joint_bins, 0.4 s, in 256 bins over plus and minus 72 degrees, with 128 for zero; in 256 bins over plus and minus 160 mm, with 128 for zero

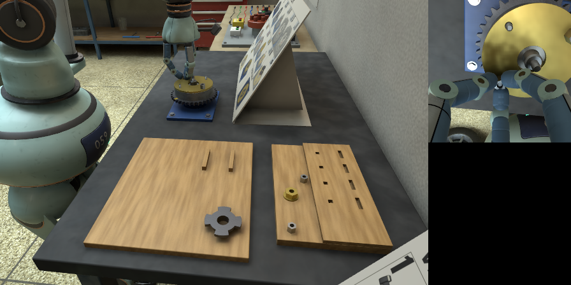R joints -29 8 137 -7 29 147, 267 153 944, -1 0 -100, -39 -92 1, 6, tips 0 -11 146, 11 4 146, -8 7 146. Torso joints 282. Base. Camera 443 -610 1246, -11 82 -57, 99 11 -3

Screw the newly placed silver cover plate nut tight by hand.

128 128 128 128 128 132 15 128 128 128 127 129 128 127 127 128 128 128 128 128
